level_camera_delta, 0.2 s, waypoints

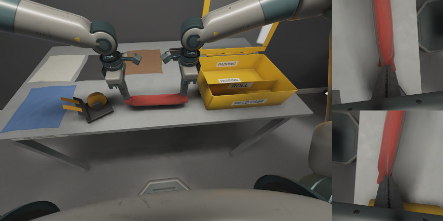R 78 436 411, 0 100 4, -9 -4 99, 3. L -178 435 387, -1 100 4, 10 5 -99, 2. Base. Head -6 54. Camera 1380, 0 82 58, 100 0 0

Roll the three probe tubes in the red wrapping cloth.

R499510511482500499499 L500510510482500497498 B500500500
